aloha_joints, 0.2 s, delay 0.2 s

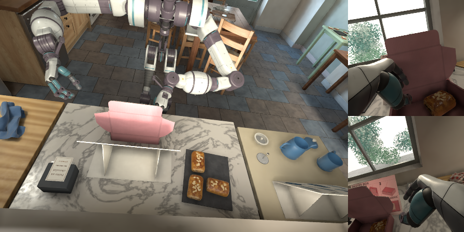R joints 20 83 0 112 96 -32 44, 675 -414 272, 18 72 -67, 97 -25 0, 40, tips 21 27 153, 30 88 155, 6 88 154. L joints 74 40 -76 124 -5 -68 98, 684 -29 144, 44 -38 -81, -89 -10 -44, 29, tips 21 -33 153, 30 -83 154, 6 -83 154. Torso joints 465. Base. Camera 1331 -30 917, -65 13 -75, 0 99 17
[1.291, 0.691, -1.319, 2.160, -0.093, -1.185, 1.702, 0.24, 0.021, -0.033, 0.153, 0.030, -0.083, 0.154, 0.006, -0.083, 0.154, 0.341, 1.446, 0.005, 1.948, 1.672, -0.556, 0.775, 0.34, 0.021, 0.027, 0.153, 0.030, 0.088, 0.155, 0.006, 0.088, 0.154, 0.465, 0.000, 0.000, 0.000]

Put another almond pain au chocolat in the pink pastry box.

[1.250, 0.770, -1.233, 2.281, -0.047, -1.425, 1.811, 0.51, 0.021, -0.015, 0.153, 0.030, -0.100, 0.154, 0.006, -0.100, 0.154, 0.343, 1.446, 0.003, 1.948, 1.671, -0.557, 0.775, 0.34, 0.022, 0.027, 0.153, 0.030, 0.088, 0.155, 0.005, 0.089, 0.154, 0.465, 0.000, 0.000, 0.000]
